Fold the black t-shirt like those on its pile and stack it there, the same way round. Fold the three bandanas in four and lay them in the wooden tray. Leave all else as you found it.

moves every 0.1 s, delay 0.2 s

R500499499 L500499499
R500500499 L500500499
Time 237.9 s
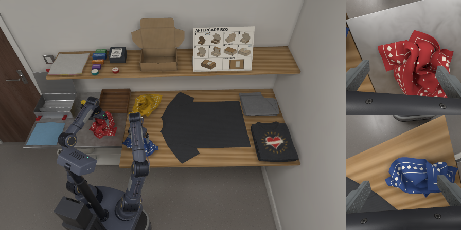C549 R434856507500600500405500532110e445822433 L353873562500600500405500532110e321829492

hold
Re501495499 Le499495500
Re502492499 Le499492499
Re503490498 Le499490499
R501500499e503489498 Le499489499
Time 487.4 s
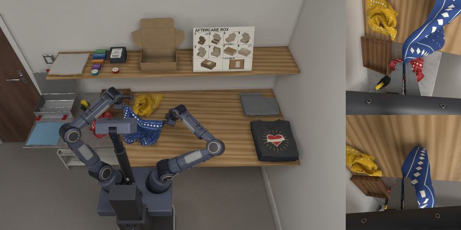C549 R481837532462586535484531406002e552801452 L411800538501588547498547412002e357764455

R514464501504501490500 L498499496
R513463500504501490500 L498499495
R512463500504501490500 L498499495
R511463500504501490500 L498499495
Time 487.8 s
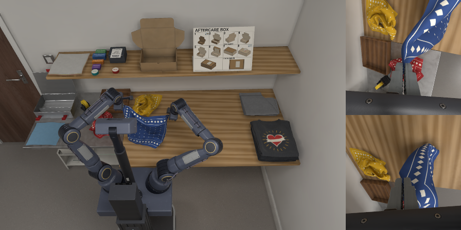C549 R488822533475588540488538408002e547794449 L410800537501588547498547412002e357764454

R509466500504501491500 L498500495
R506471499503501493500 L498500495
R504479499502501495500 L499499496
R502486500502500496500
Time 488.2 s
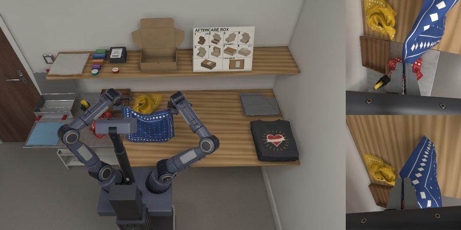C549 R493807533488588545492544411002e541787448 L410800536501588547498547412002e356764452

R501492499501500498500
hold
hold
hold
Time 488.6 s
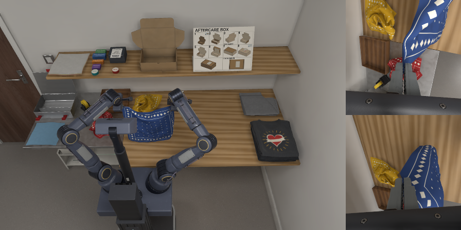C549 R495800533493588547494547412002e538783448 L410800535501588547498547412002e356764452

hold
hold
hold
hold
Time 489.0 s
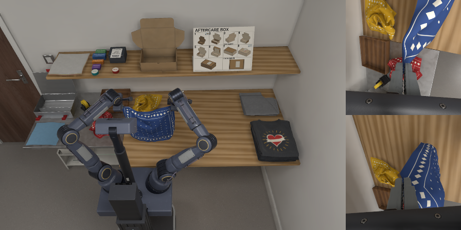C549 R495800533493588547494547412002e538783448 L410800535501588547498547412002e356764452

hold
hold
hold
hold
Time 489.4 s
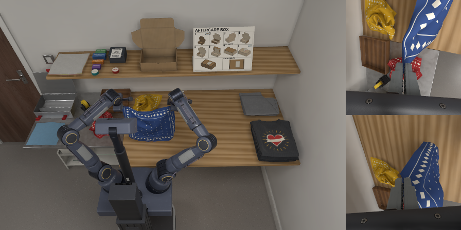C549 R495800533493588547494547412002e538783448 L410800535501588547498547412002e356764452

hold
hold
hold
hold
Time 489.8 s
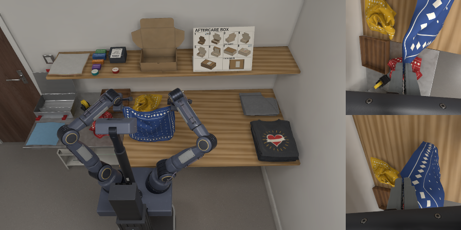C549 R495800533493588547494547412002e538784448 L410800535501588547498547412002e356764452

hold
hold
hold
hold
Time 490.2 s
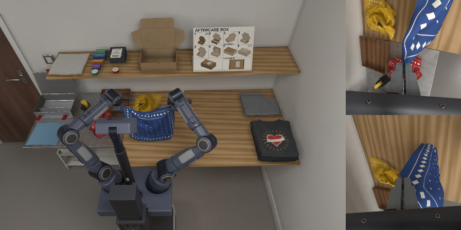C549 R495800533493588547494547412002e538783448 L410800535501588547498547412002e356764452

hold
hold
hold
hold
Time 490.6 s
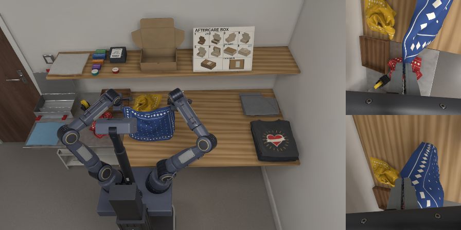C549 R495800533493588547494547412002e538783448 L410800535501588547498547412002e356764452

hold
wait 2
R500500495 L498500495
R502500491500500501500 L497501490
R503502485500500502500 L495502484
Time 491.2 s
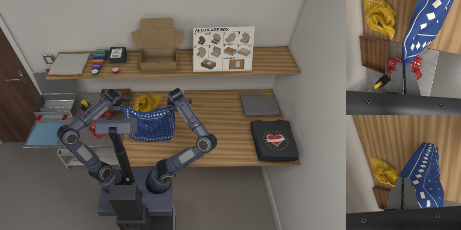C549 R495800533493588547494547412002e538783448 L410800535501588547498547412002e356764452

R504504480500500503500 L494504480500500499500
R504507476501500505500 L493507476
R505510474500501505500 L493510474
R505514473500500503500 L494514473
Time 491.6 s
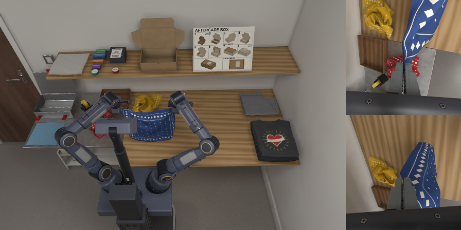C549 R496802528491588547493546412002e543788446 L408802529501588547498547412002e353765447

R504517474 L493517474
R503519480500500501500 L495519480
R502519490 L497519490
R501517505499500500500 L498517505
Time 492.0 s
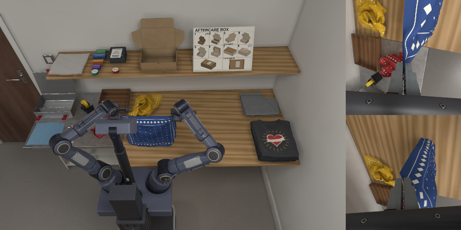C549 R498808517486587548490547412002e551799441 L405808519502588547498547412002e347767438

R500514519 L499514519
R499512529 L499513529
R499512533 L499512533
R499511531 L500511531
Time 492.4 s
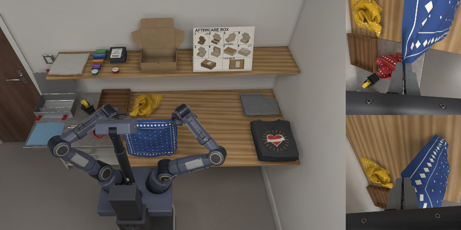C549 R499815518486587547490546412002e553802440 L405815520502588547498547412002e347767438

R500510528 L499511528
R500510527 L499510527
R499510527 L499510527
R499509527 L500510526
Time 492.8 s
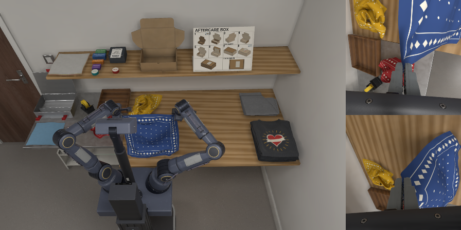C549 R499820531486587547490546412002e551799447 L405820533502588547498547412002e352765447

R500509526 L500510526
R500510526 L499510526
R500510526 L499510526
R499510527 L499511526
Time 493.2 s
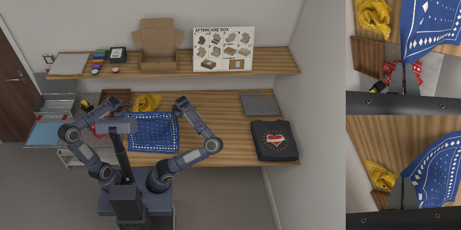C549 R499825543486587547490546412002e549797454 L405825545502588547498547412002e356764456

R499510527 L499511527
R499511525 L500511526
R500511525 L500512526
R500512527 L499512527
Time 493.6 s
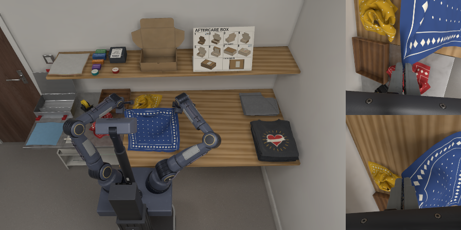C549 R500829554486587547490546412002e548798463 L405829556501588547498547412002e361765466

R500512529e496512527 L499512529
R499513530e495514528 L499513530
R499513530e493514527 L500514530
R500513527e493512523 L500514527
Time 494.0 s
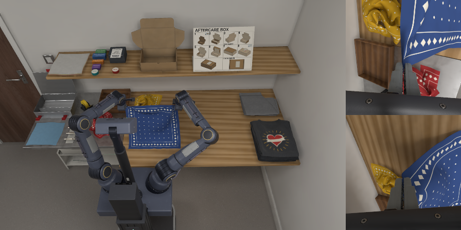C549 R500835567486587547490546412002e546802474 L406835569502588547498547412002e365768476

R500514524e494512521 L499514524
R499516519e496512517 L499516519
R499519515e497513514 L500519515
R500520510e500512509 L499521510
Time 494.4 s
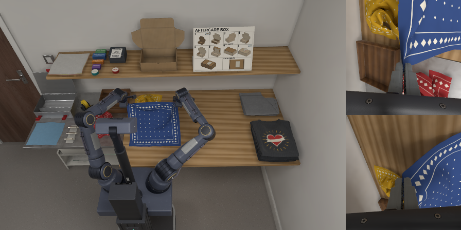C549 R500842580486587547490546412002e544807484 L406842582501588547498547412002e368773487

R499522506e502512506 L499523506
R499523502e503511504 L500523502
R499522501e503511503 L500522501
R500516500 L499516500
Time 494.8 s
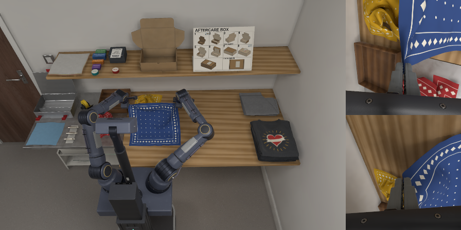C549 R500851585486587547490546412002e543812488 L406851587502588547498547412002e370776493

R499511500 L499511500
R500505499 L499506499
hold
hold
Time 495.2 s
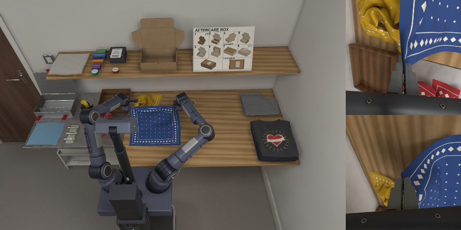C549 R500859586486587547490546412002e545816489 L406859588501588547498547412002e371778495

hold
R499499499
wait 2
R499503499 L500503498500500500500
R500507498500500499500 L500507498
R502512497500500498500 L499512498
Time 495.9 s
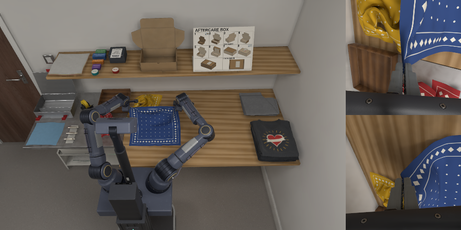C549 R500859586486587547490546412002e545816489 L406859588502588547498547412002e371778495

R503516495501500498500 L499516496e500505506
R503518492501500498500 L499519493500500500500e500504505
R503518489 L500518488e502502502
R503516482500500499500 L500516482e502498497
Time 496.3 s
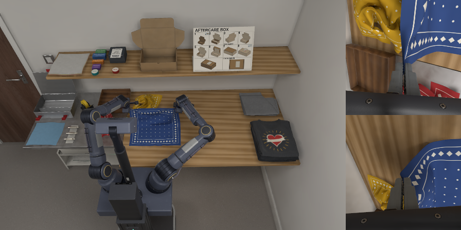C549 R501864585488587547491547412002e546817488 L406864587501588547498547412002e372779496

R502514476 L499514477500500500500
R501513474 L499513474
R500514475e510502484 L499514474
R500515476501500500500e510504484 L499516475501500500500
